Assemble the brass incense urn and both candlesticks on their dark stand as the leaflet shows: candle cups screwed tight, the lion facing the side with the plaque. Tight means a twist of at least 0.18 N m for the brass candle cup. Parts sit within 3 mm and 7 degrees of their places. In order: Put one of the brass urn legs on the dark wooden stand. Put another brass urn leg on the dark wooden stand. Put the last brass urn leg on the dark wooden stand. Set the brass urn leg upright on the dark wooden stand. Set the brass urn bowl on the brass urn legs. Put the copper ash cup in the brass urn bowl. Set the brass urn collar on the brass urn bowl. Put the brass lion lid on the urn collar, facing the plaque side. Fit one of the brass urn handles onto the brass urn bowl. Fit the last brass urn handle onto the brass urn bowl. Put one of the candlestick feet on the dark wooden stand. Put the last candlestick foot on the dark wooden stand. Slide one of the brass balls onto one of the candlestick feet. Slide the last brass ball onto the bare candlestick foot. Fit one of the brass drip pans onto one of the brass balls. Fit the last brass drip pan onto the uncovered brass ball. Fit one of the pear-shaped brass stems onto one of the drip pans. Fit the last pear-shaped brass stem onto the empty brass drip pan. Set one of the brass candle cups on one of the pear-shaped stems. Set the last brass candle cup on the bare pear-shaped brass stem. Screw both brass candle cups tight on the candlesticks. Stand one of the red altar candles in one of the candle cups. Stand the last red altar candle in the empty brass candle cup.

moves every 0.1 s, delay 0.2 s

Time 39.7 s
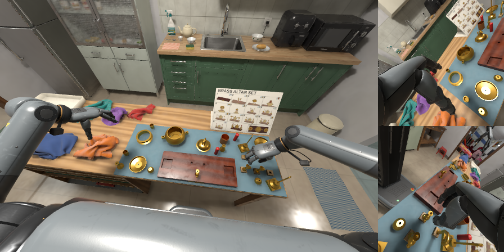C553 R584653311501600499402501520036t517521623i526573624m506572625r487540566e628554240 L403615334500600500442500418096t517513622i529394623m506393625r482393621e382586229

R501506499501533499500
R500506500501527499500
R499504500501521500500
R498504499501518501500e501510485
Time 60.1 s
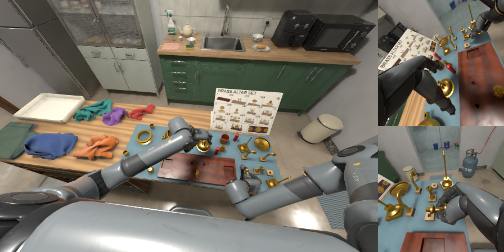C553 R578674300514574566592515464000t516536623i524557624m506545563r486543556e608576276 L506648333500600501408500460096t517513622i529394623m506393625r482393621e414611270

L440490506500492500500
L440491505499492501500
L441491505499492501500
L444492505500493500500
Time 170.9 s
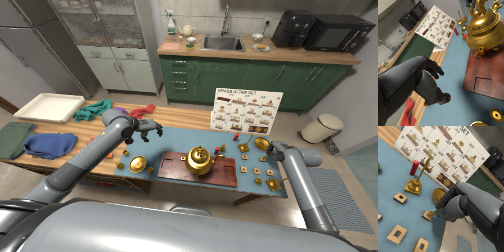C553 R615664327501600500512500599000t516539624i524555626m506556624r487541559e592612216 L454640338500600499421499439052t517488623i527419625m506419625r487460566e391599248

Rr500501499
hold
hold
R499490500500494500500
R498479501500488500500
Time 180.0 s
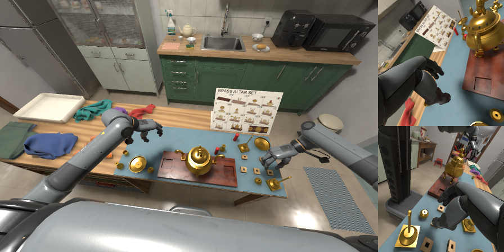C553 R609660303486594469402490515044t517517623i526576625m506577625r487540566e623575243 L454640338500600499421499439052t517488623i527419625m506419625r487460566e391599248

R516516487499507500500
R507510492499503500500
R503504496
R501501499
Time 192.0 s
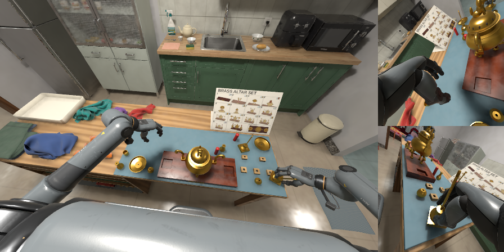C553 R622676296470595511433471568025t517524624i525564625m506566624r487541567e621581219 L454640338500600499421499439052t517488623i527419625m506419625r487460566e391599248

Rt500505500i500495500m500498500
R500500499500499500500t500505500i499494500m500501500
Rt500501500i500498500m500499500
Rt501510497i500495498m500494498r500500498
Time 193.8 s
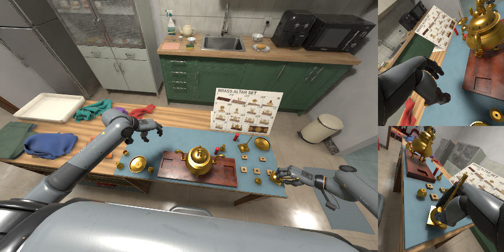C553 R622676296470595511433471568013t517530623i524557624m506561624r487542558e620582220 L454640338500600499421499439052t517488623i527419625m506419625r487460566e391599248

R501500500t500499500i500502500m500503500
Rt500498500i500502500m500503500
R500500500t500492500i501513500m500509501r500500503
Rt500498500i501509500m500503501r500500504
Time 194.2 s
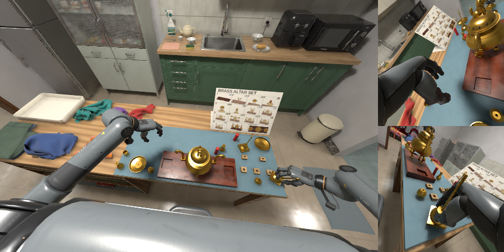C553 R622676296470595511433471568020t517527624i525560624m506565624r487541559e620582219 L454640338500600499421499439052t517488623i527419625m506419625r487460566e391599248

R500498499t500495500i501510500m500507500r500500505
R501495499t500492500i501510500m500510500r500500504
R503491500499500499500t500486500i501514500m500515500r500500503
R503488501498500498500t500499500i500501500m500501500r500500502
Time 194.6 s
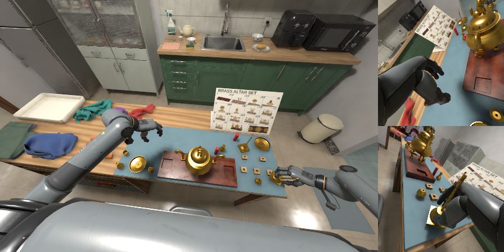C553 R622675296470595511433471568036t517521624i526572625m506573625r487540564e621581219 L454640338500600499421499439052t517488623i527419625m506419625r487460566e391599248

R503487503496501496500t500498500i500502500m500502500e508481500
R503487504495502495500t500494500i500505500m500505500r500500501e508479501
R503489504495502496500t500487500i501513500m500513500e506483502
R502493503497501497500t500488500i501512500m500511500
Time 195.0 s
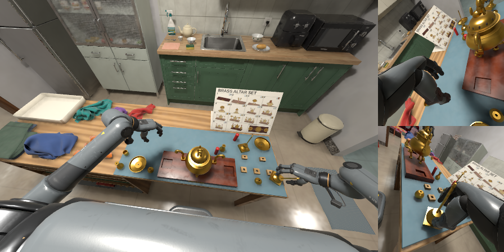C553 R624669297476597506432478570050t517514624i526579625m506581625r487540566e623573219 L454640338500600499421499439052t517488623i527419625m506419625r487460566e391599248

R501496502
hold
hold
hold
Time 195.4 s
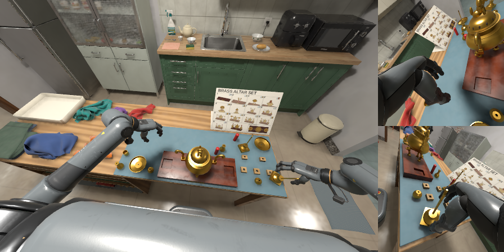C553 R625668298478598504433482572073t517502624i528591625m506591625r487540567e624571219 L454640338500600499421499439052t517488623i527419625m506419625r487460566e391599248

R500500500499500500500
Rt500499500i500502500m500495499
Rt500494500i501507501m500478491
Rt500489499i501510500m500458471
Rt500488498i501508499m500461457
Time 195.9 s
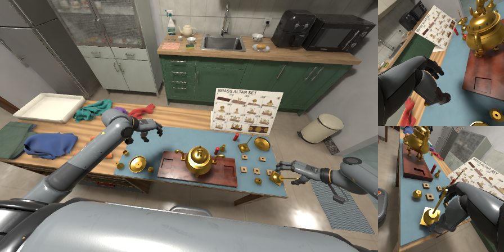C553 R625668297478598503433483572073t517500624i528594625m506583622r487540567e625570219 L454640338500600499421499439052t517488623i527419625m506419625r487460566e391599248

Rt500491498i501507498
Rm500493482
Rm500498493
Ri500501500m500500495
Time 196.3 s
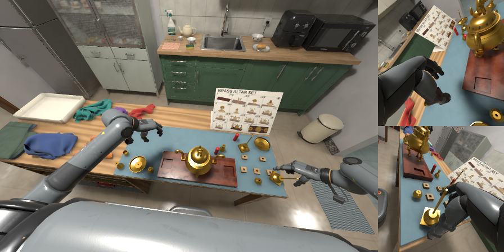C553 R625668298478598503433483572071t517487622i529605623m506544579r487540567e625570219 L454640338500600499421499439052t517488623i527419625m506419625r487460566e391599248

hold
Rm500500498
hold
hold
hold
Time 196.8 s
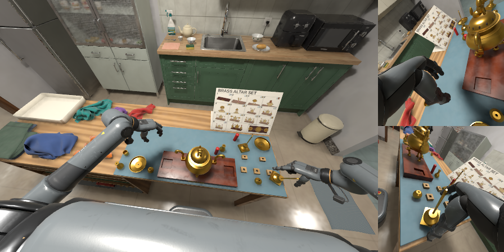C553 R625668298478598503433483572072t517487622i529606624m506544575r487540567e625570219 L454640338500600499421499439052t517488623i527419625m506419625r487460566e391599248

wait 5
Rt501504501i500498501
R500503500500501501500t500512502i499491501
R500506500499502503500
R501509500499503505500t500508501
R500512500499503506500t500505500i500495500
R498513500499502504500t500504500i499494500
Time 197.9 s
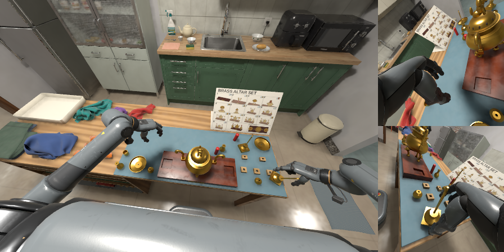C553 R625671298473596503436480574055t517499624i528596625m506544575r487540567e624574220 L454640338500600499421499439052t517488623i527419625m506419625r487460566e391599248

R497512500499501502500t500505500i500494500
R498509500t500505500i500494500
R498506500t500505500i500494500
Rt500504500i500494500
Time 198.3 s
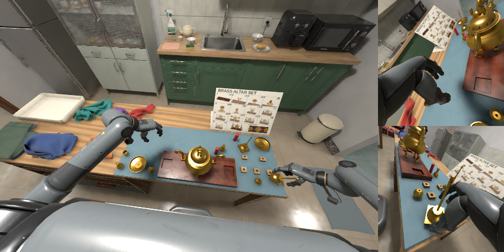C553 R624675297470595502438479575046t517504624i527589625m506544575r487540567e622579222 L454640338500600499421499439052t517488623i527419625m506419625r487460566e391599248

Rt500504500i500494500
Rt500503500i500494500
Rt500503500i500495500
R500500500i500495500
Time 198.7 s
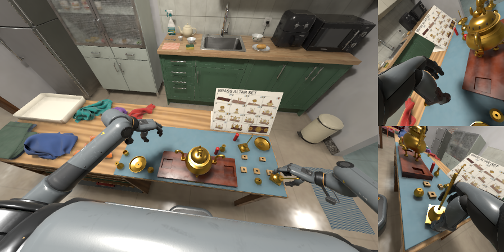C553 R624676298470595502438479575038t517508624i527582625m506544575r487540567e622580222 L454640338500600499421499439052t517488623i527419625m506419625r487460566e391599248

Rt500503500i500495500
Rt500503500i500495500
Rt500503500i500495500
Rt500504500i500496500
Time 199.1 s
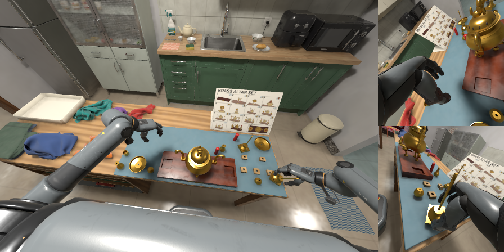C553 R624676297470595502438479575032t517512624i526575625m506544575r487540567e622580222 L454640338500600499421499439052t517488623i527419625m506419625r487460566e391599248

Rt500504500i500496500
Rt500504500i500496500
Rt500505500i500496500
Rt500505500i500496500
Rt500505500i500496500
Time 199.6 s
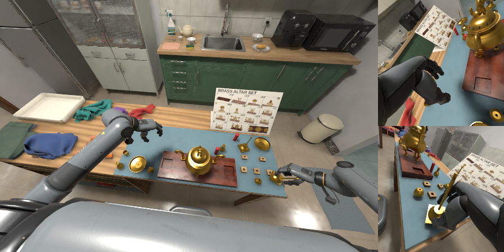C553 R624676298470595502438479575023t517517624i526569625m506544575r487540567e622580222 L454640338500600499421499439052t517488623i527419625m506419625r487460566e391599248

Rt500505500i500496500
Rt500505500i500496500
Rt500505500i500496500
Rt500505500i500496500
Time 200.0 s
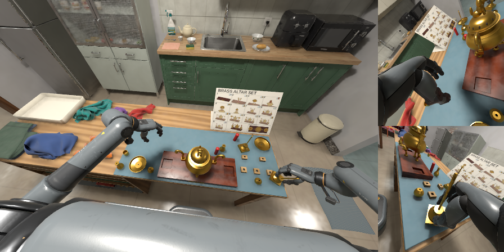C553 R624676298470595502438479575014t517523624i525564625m506544575r487540567e622580222 L454640338500600499421499439052t517488623i527419625m506419625r487460566e391599248

Rt499505500i499495500
Rt499505500i499495500
Rt500505498i499495498
Rt502515495i499486494m500500497r500500498
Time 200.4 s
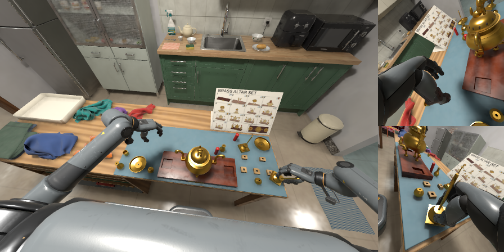C553 R624676298470595502438479575009t517527624i525561625m506544575r487540567e622580222 L454640338500600499421499439052t517488623i527419625m506419625r487460566e391599248

Rt503525491i498477489r500500497
Rt504527490i498476488m500500497
Rm500500497r500500497
Rt506526491m500500497r500500497
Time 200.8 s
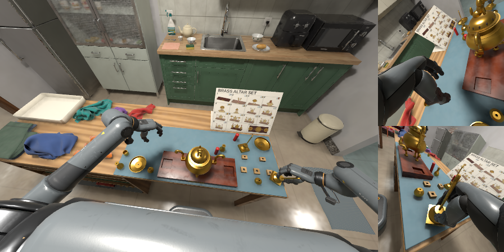C553 R624676297470595502438479575006t515529623i525558624m506544572r487541564e621580222 L454640338500600499421499439052t517488623i527419625m506419625r487460566e391599248

Ri498476488m500500497
Rm500500497r500500497
hold
Rt507526491m500500497r500501497
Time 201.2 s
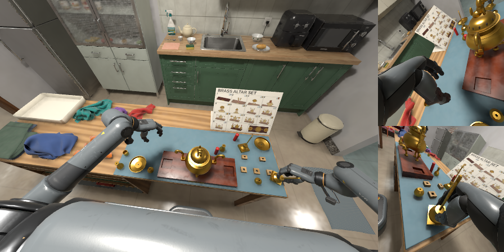C553 R624676297470595502438479575005t514529623i525558624m506544568r487541560e621580222 L454640338500600499421499439052t517488623i527419625m506419625r487460566e391599248

hold
hold
R499497501t507526491m500501498r500501498
R499494501501499500500
R500489500
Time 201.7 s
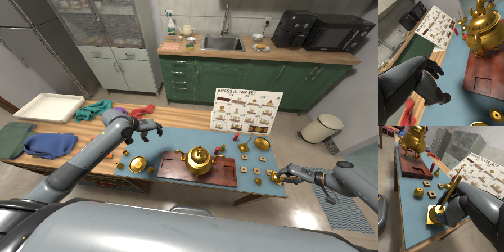C553 R623676298470595502438479575005t514529623i525558624m506544565r487542557e622580222 L454640338500600499421499439052t517488623i527419625m506419625r487460566e391599248

R500486500
R500485499
R500487499t508526491r500501500
R500492500
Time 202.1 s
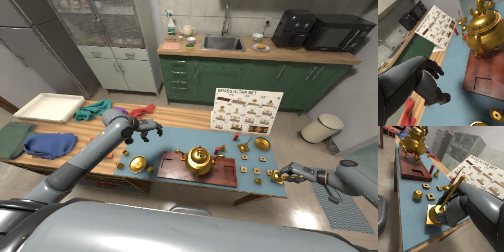C553 R623671298470595503437478575006t515530623i525558624m506545564r486542556e623576220 L454640338500600499421499439052t517488623i527419625m506419625r487460566e391599248

R499497500500500501500
hold
hold
R493495501499499500500e503493502
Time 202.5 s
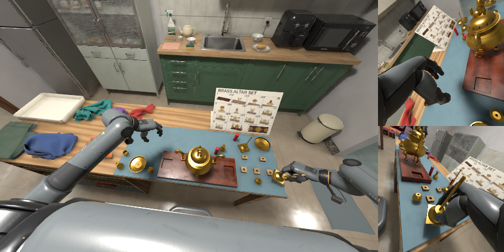C553 R623669298470595503437478575006t516529623i525558624m506545564r486543556e623575220 L454640338500600499421499439052t517488623i527419625m506419625r487460566e391599248

R484492502498497499500e505488503
R472489505497495498500
R460487507496493498500
R453488509495492497500
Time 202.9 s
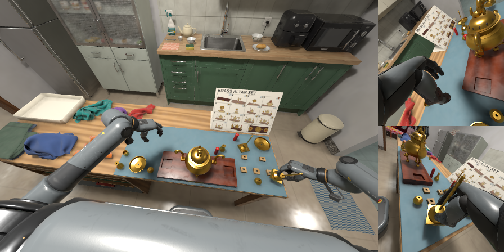C553 R617667299471596498434481572006t516529623i525558624m506545564r486543556e624571221 L454640338499600499421499439052t517488623i527419625m506419625r487460566e390599248

R451490509495492497500
R450493509495492497500e503494515
R449496509495492497500t508526491e501501518
R449498510495491497500e499507520
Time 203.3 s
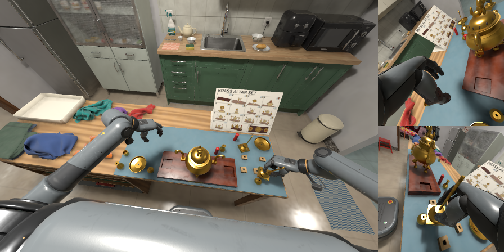C553 R596664302476596488425490565006t516529623i525559624m506545564r486543556e626567225 L454640338500600499421499439052t517488623i527419625m506419625r487460566e391599248

R449500510496491497500e497512522
R449502509496492497500e495516524
R450503509496492497500e493518524
R455504508497493497500
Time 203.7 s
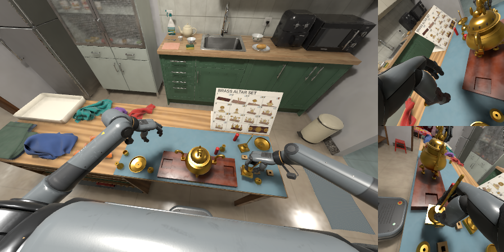C553 R574665306483596478416498555006t517529623i525558624m506545564r486543556e625572234 L454640338500600499421499439052t517488623i527419625m506419625r487460566e391599248

R463506507497494497500
R475507504498496498500
R486505502499498499500
R495502500
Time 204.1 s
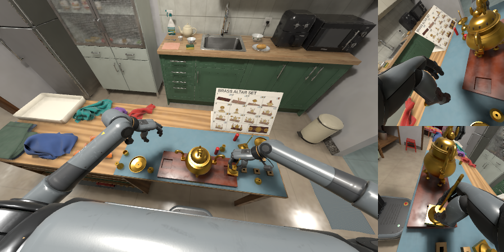C553 R558668309490595472412504547006t517529623i525559624m506545564r486543556e621580243 L454640338500600499421499439052t517488623i527419625m506419625r487460566e391599248

hold
hold
hold
hold
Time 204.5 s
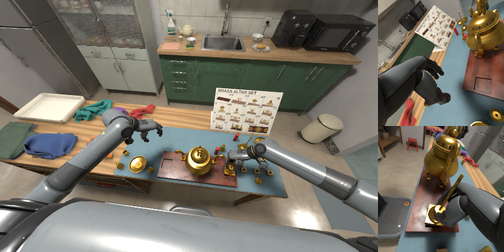C553 R557669309490595471412505546006t517529623i525559624m506545564r486543556e620581244 L454640338500600499421499439052t517488623i527419625m506419625r487460566e391599248

R499499499503500498500
R499499498507499494500
R499500497507499493500
R499501498504499495500
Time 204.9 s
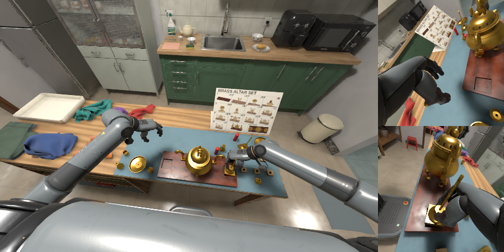C553 R557669309494597476412506546006t517529623i525559624m506545564r486543556e621581242 L454640338500600499421499439052t517488623i527419625m506419625r487460566e391599248

R498502498502500498500
R497500499501500499500
R499500499499500501500
R501501500497500503500
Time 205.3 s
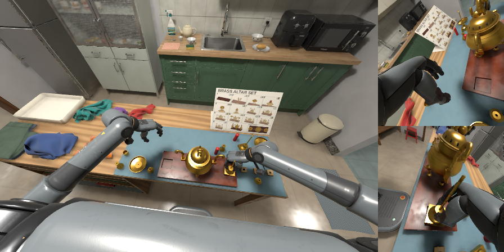C553 R556670308499598480412509546006t517529623i525558624m506545564r486543556e621581242 L454640338500600499421499439052t517488623i527419625m506419625r487460566e391599248

R501503501497500504500
R501504502497500504500
R501505501497500504500
R502506501498500503500
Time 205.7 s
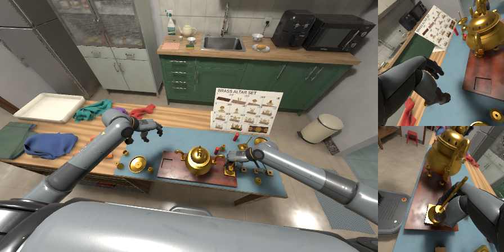C553 R557671309494597476411506546006t517529623i525558624m506545564r486543556e620582243 L454640338500600499421499439052t517488623i527419625m506419625r487460566e391599248

R500498499501500499500
R500498499501500498500
hold
R499499500
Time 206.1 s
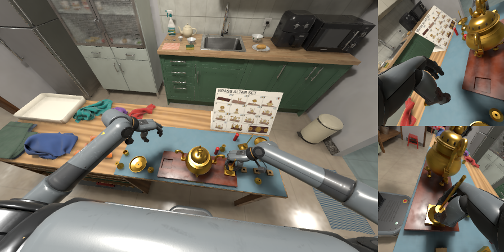C553 R557671309494597475411506545006t517529623i525558624m506545564r486543556e620582243 L454640338500600499421499439052t517488623i527419625m506419625r487460566e391599248

hold
hold
R500497499500500502500
R500495499
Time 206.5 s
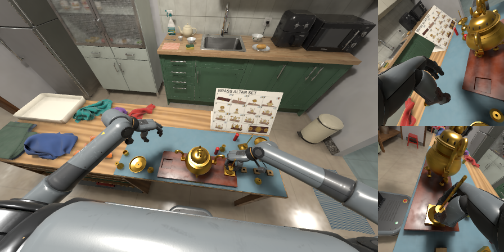C553 R557671309493597475411506545006t517529623i525558624m506545564r486543556e620582243 L454640338500600499421499439052t517488623i527419625m506419625r487460566e391599248

R500493500501498502500
R500493500501496503500
R501495500501495504500
R501497501502496504500
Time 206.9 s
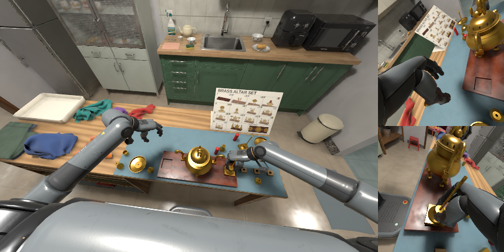C553 R557669309491597476409502542006t517529623i525558624m506545564r486543556e620581243 L454640338500600499421499439052t517488623i527419625m506419625r487460566e391599248

R500498501501498502500
R500498500
hold
hold
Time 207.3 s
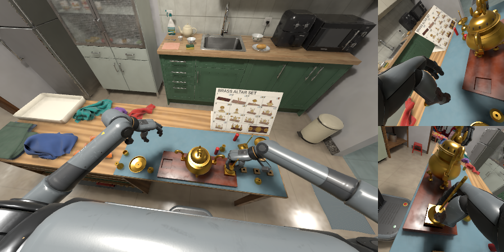C553 R557669309488597477408498539006t517529623i525558624m506545564r486543556e620582243 L454640338500600499421499439052t517488623i527419625m506419625r487460566e391599248

hold
R499499499502498497500
R498500498505496492500
R497500498506496491500
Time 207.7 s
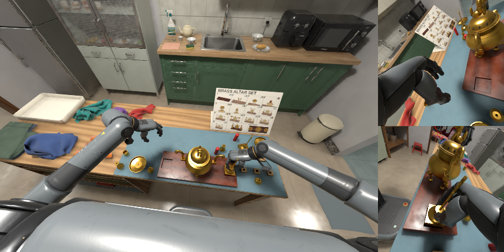C553 R557669309490597477407500538006t517529623i525558624m506545564r486543556e620581243 L454640338500600499421499439052t517488623i527419625m506419625r487460566e391599248

R497501499504498495500
R498502498502500498500
R498501498
R499501499499500501500
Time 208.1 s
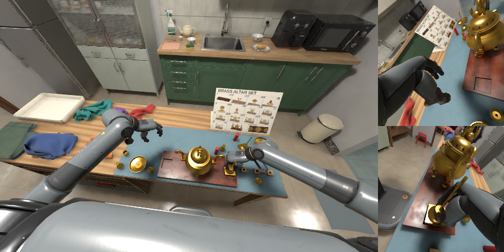C553 R556670308500599483407506535006t517529623i525558624m506545564r486543556e621581243 L454640338500600499421499439052t517488623i527419625m506419625r487460566e391599248

R500502500497500503500
R502502502497500504500
R502502502497500504500
R502503502497500503500
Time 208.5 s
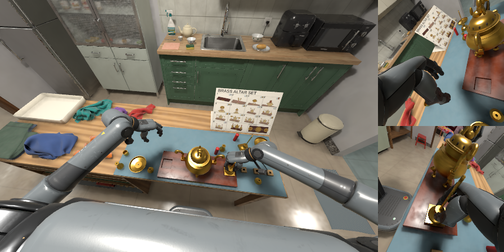C553 R556671308496598480406503535006t517529623i525558624m506545564r486543556e620582244 L454640338500600499421499439052t517488623i527419625m506419625r487460566e391599248

R502504501498500502500
R501504501499500502500
R501503500
R500501500
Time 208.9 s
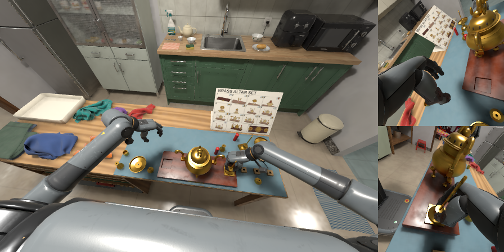C553 R557674309492597477406500535006t517529623i525558624m506545564r486543556e619584245 L454640338500600499421499439052t517488623i527419625m506419625r487460566e391599248

R500500500
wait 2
R500501500t504518494i499484493
Rt501504499i500496499
Rt500499500i500501500
Rt500499500i500501500
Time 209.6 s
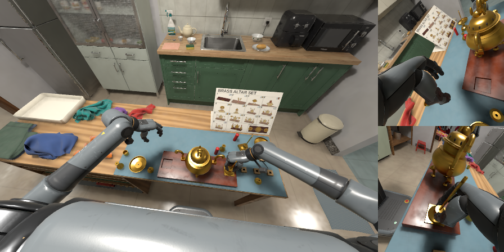C553 R557674309492597477406500535007t517528623i525559624m506545564r486543556e618585245 L454640338500600499421499439052t517488623i527419625m506419625r487460566e391599248

Rt500499500i500502500
R500500500t500498500i500502500
R500495501t501494500i501508500m500499503r500499502
R501489502t500489500i501514500m500499507r500499505
R502480505i501513500m500499507r500499505
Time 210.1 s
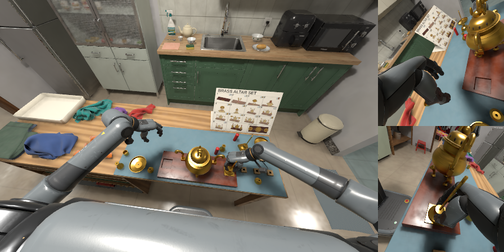C553 R557674309492597477406500535013t517525623i525563624m506545564r486543557e619584245 L454640338500600499421499439052t517488623i527419625m506419625r487460566e391599248

R503472507500501500500m500500506r500499505
R505464508501504499500t500498500m500500505r500499505
R509458509503508499500r500499504e514469492
R516452509505512498500r500499503
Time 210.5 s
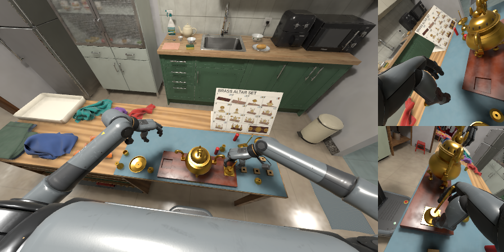C553 R559662312492597478407501537028t517516623i526576625m506544573r487541563e622578244 L454640338500600499421499439052t517488623i527419625m506419625r487460566e391599248

R522448509506514497500
R526448509506515497500
R529449509506515496500
R531451509505515496500
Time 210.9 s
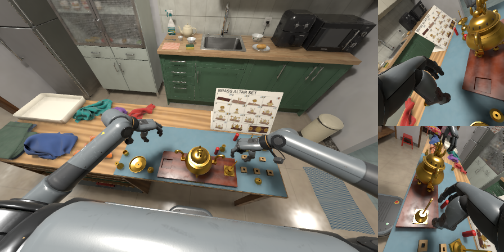C553 R566643316493599487415501553028t517515623i526576625m506544575r487540566e628558237 L454640338500600499421499439052t517488623i527419625m506419625r487460566e391599248

R532453509505515496500
R528458508504514496500
R523466506503511496500
R516477505502507497500
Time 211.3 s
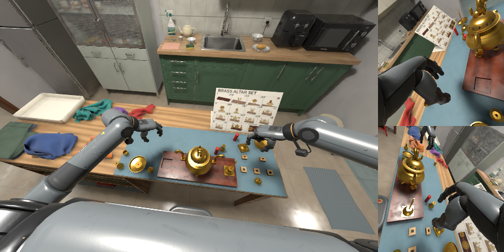C553 R579621320497600497429500571028t517515623i526576625m506544575r487540566e626532230 L454640338500600499421499439052t517488623i527419625m506419625r487460566e391599248

R509486503501504499500
R505494501501502500500
hold
hold
